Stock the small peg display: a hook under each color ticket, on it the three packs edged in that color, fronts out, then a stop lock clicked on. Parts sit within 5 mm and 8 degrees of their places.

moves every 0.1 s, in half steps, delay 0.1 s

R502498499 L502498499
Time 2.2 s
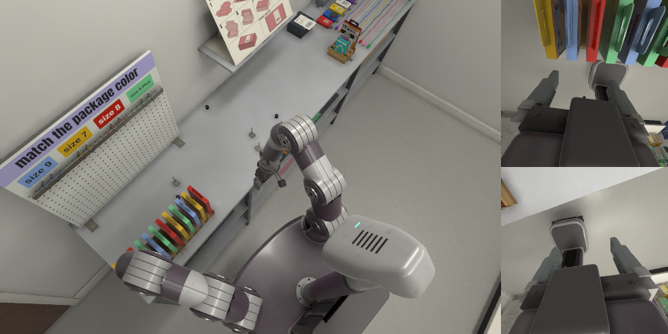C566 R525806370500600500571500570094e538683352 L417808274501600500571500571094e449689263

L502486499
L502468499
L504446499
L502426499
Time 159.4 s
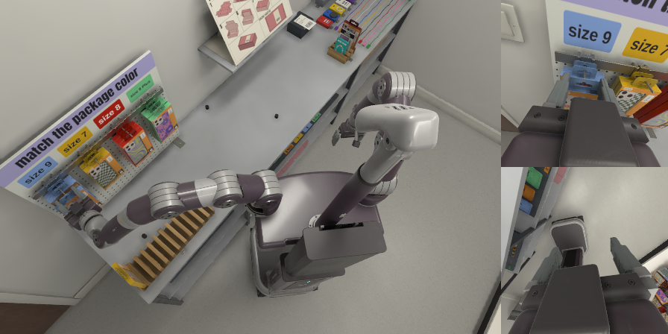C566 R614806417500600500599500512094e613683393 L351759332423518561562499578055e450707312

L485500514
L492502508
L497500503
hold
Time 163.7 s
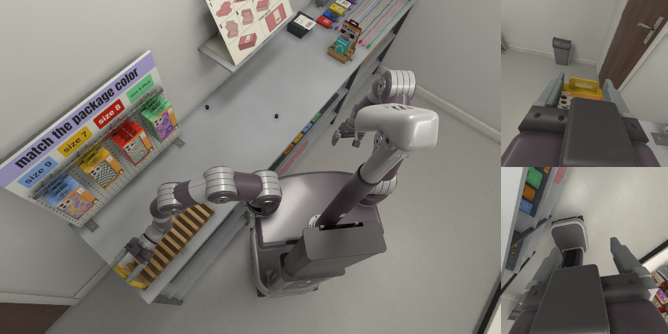C566 R614806417500600500599500512094e613683395 L390809274438519424422500563074e448732322

hold
L502498499
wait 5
L500500500
hold
hold
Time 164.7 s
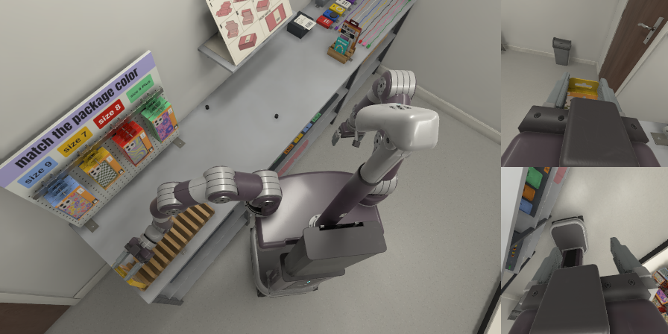C566 R614806417500600500599500512094e613683395 L390809274438519424422500563055e448732322

L502478499500500500497
L501452502
L492424508
L482404517
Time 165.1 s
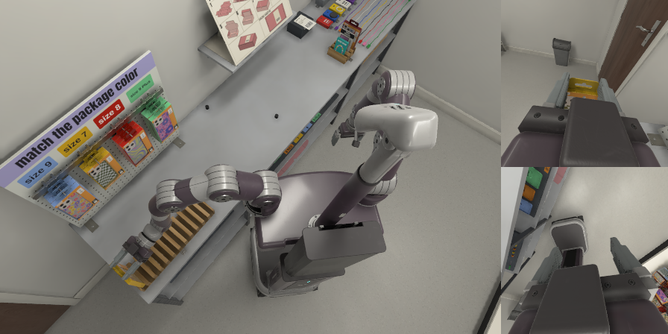C566 R613806417500600500599500512094e613683395 L389802274438520424422500563055e449727323

L465400530
L447404541
L435406551
L435410557500502500500
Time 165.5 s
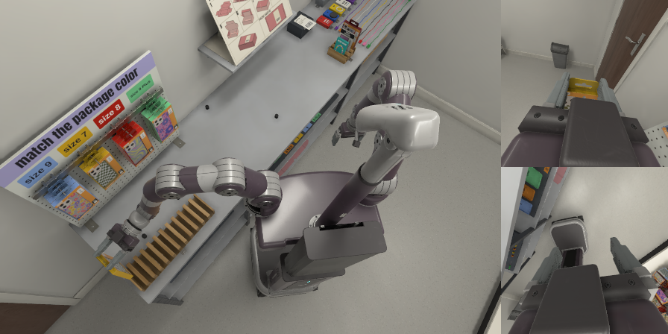C566 R614806417500600500599500512094e613683395 L380782282438520424422500563055e451712328

L446418575500518500500
L462428589501538502500
L486450595501556502500
L506472598499568502500
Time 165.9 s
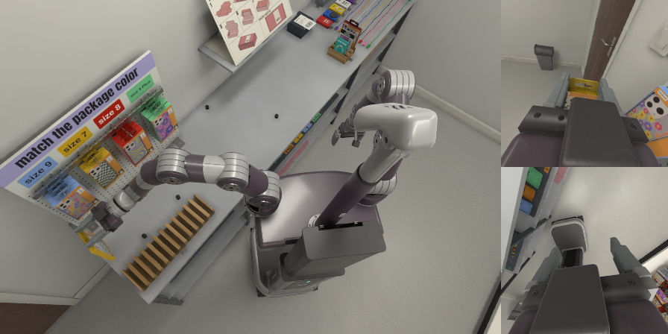C566 R613806417500600500599500512094e613683395 L368765299425520437436500577055e454701335

L517484599499574502500
L521490600500574500500
L523492601500574500500
L528490602500574500500
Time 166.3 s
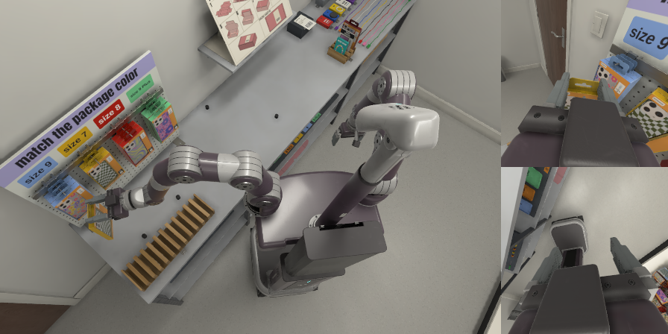C566 R614806417500600500599500512094e613683395 L371762321403519484483500599055e463692333

L530488604500574500500
L535488605500574500500
L532490603502574499500
L529492598502570499500
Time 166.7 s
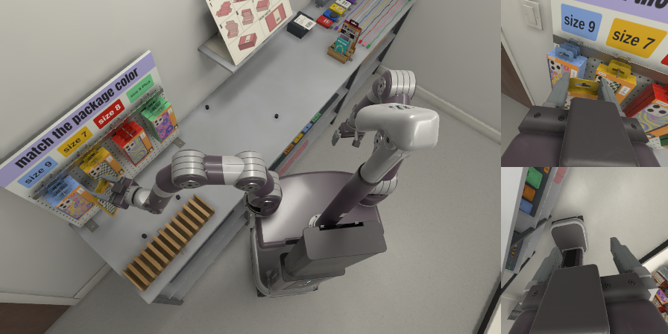C566 R614806417500600500599500512094e613683395 L377759344408518536536500593055e467689328

L510496576500548500500
L491498550500524500500
L487498528500510500500
L493498512
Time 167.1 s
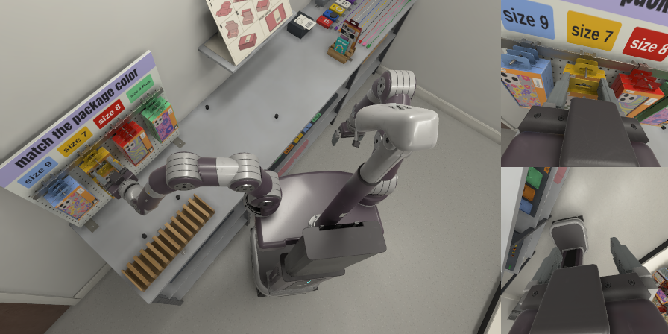C566 R613806417500600500599500512094e613683395 L377758359423518561562500579055e463691327

hold
hold
hold
L502498499
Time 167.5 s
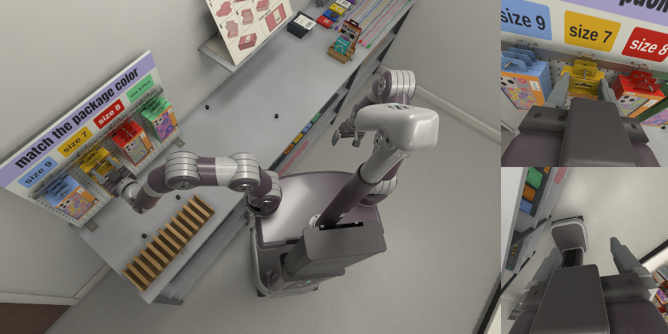C566 R614806417500600500599500512094e613683395 L376758360423518561562500578055e462692328

hold
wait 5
L503496497
hold
L504496499
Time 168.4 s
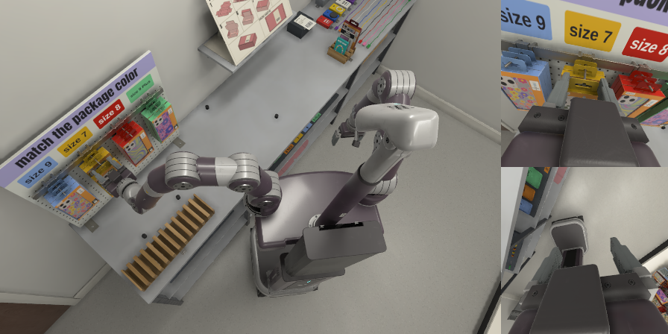C566 R614806417500600500599500512094e613683395 L376758360423518561562500578055e462692328

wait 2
L495498505501500498500
L487498514
L482498517499500498500
L480498518
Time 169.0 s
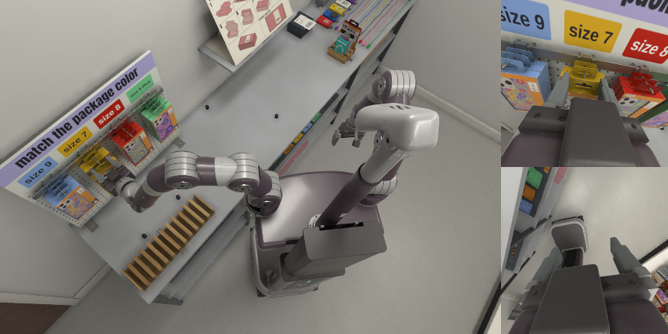C566 R614806417500600500599500512094e613683395 L374758361423519561562499578055e461692329

L485500512
L492502508
L497500503
hold
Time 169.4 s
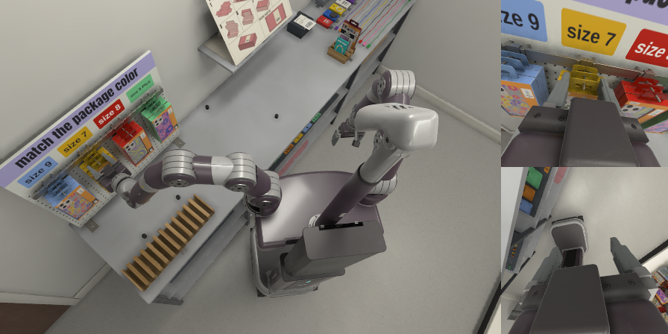C566 R614806417500600500599500512094e613683395 L370759364423520561562498578055e459694331

hold
L504498499500500500519
hold
hold
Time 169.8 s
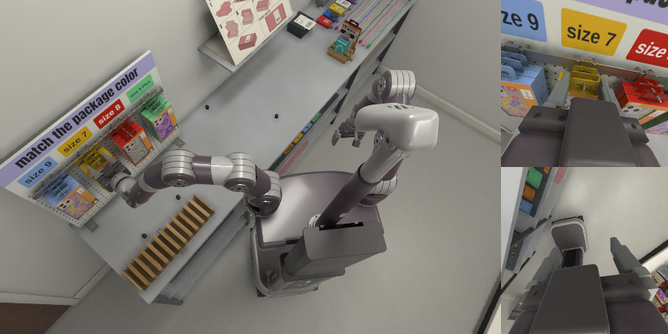C566 R614806417500600500599500512094e613683395 L370759365423520561562498578063e459694331

hold
L505496496
L519492485
L535494470499500498497
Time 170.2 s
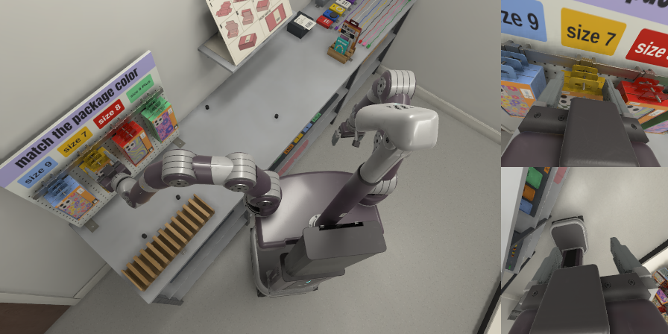C566 R614806417500600500599500512094e613683395 L371759364423520561562498578074e459694331

L548514450496502493500
L553542436491506484497
L539578438486508473497
L522608442480508466497
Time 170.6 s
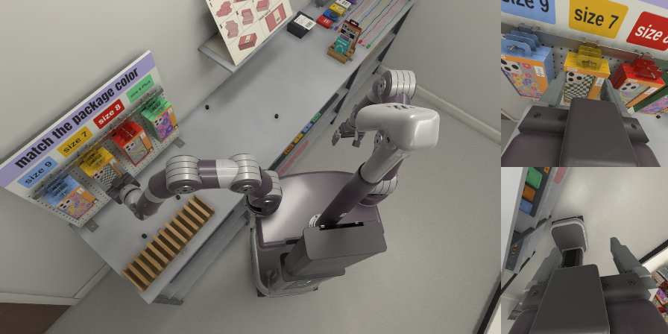C566 R614806417500600500599500512094e613683395 L381765353427529562564496577068e463691325

L514620446478508465497
L516620446478506465497
L520618445476506465497
L523616446477506467497
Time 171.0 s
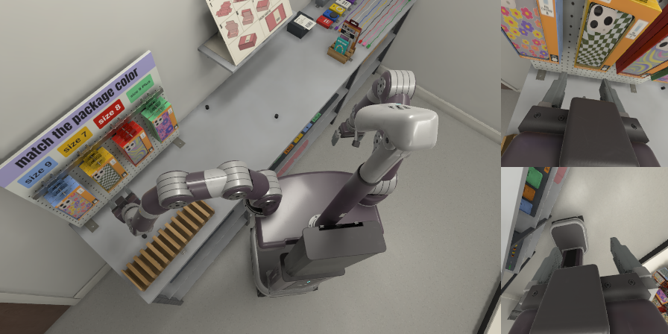C566 R613806417500600500599500512094e613683395 L384791341442556559567490574062e457700317

L522614444477504469497
L523614446476502471497
L525614446474502472497
L525614448470500475497
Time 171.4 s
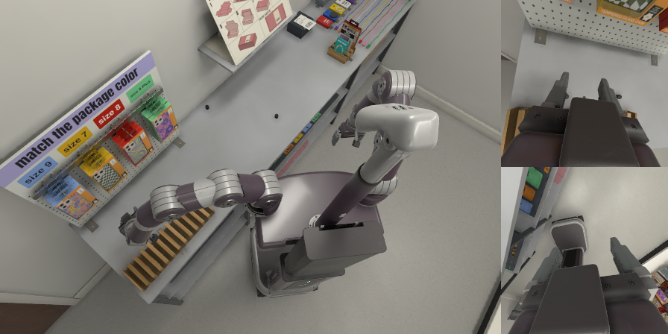C566 R614806417500600500599500512094e613683395 L389817329460577550567487573056e450712312

L524612450465496478497
L523604454464494481497
L515582471470494489497
L503558487479496498497
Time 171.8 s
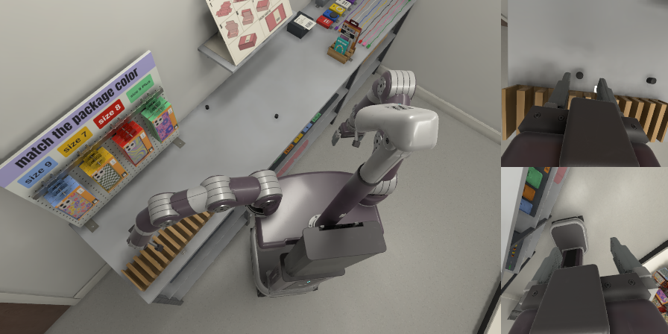C566 R614806417500600500599500512094e613683395 L394841319473592529564495577050e445727312

L499534498489496499497
L499514502496498499497
L501504502498500501497
hold
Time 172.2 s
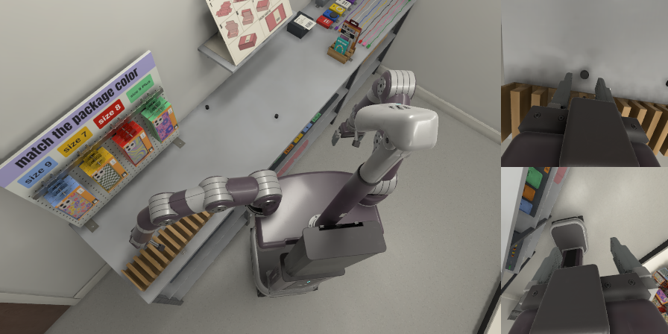C566 R614806417500600500599500512094e613683395 L394848318474594522563500578044e443733314

hold
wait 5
L501498502
hold
hold
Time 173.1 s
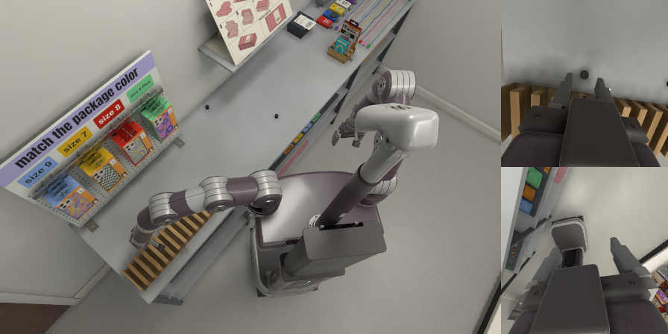C566 R614806417500600500599500512094e613683395 L394848318473594522563500578044e443733314

hold
L501510502
L498526507
L492536510
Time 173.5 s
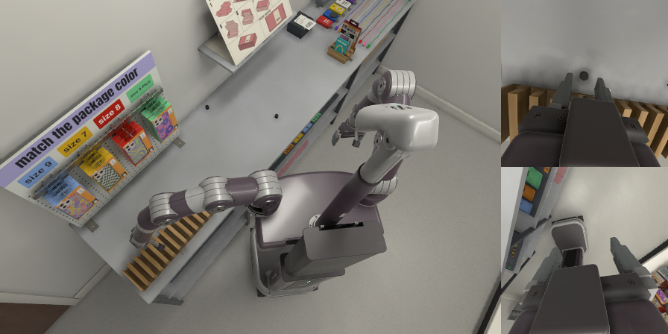C566 R614806417500600500599500512094e613683395 L393850319473594522563500578044e443734314

L490536509
L493526506
L497512503
L500504500
